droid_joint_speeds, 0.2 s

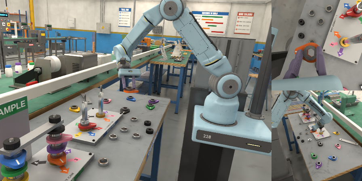R joints 74 36 -24 105 19 92 0, 155 -438 157, 56 32 -76, 49 -87 0, 34. Torso joints 496. Camera 1038 -144 404, -93 -26 -27, -28 96 6

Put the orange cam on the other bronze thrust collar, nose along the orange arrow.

[-0.33, -0.09, -0.39, -0.14, 0.86, -0.23, 1.10, 0.67, 0.000]
